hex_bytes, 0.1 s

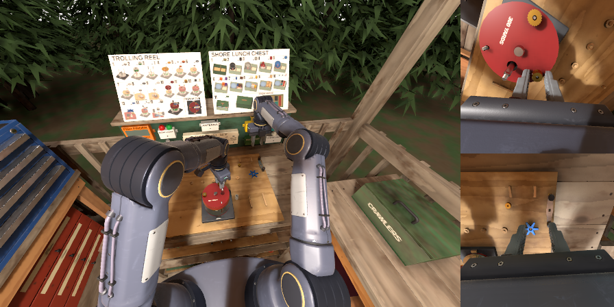R 144 539 626, 0 100 0, 98 0 22, 38. L -48 586 402, 0 100 0, -55 0 84, 25. Base. Camera 723, 0 70 71, 100 0 0

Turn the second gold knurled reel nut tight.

800800800800800800A677FF7FE8057FF801A70FFF800800800
